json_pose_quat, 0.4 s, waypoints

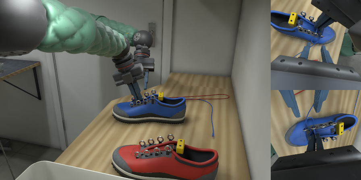R 741 208 94, 34 1 -94, 94 2 34, 4. L 736 292 104, 1 -59 -81, -100 -1 0, 36. Base. Camera 862 -610 467, -15 91 -38, 99 15 -1
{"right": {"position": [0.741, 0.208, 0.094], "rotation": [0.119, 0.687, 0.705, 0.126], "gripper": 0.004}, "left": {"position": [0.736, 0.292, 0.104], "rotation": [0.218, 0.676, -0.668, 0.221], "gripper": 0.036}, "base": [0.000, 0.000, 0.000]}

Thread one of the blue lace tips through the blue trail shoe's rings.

{"right": {"position": [0.740, 0.203, 0.104], "rotation": [0.120, 0.688, 0.704, 0.129], "gripper": 0.000}, "left": {"rotation": [0.217, 0.676, -0.669, 0.221]}, "base": [0.000, 0.000, -0.001]}
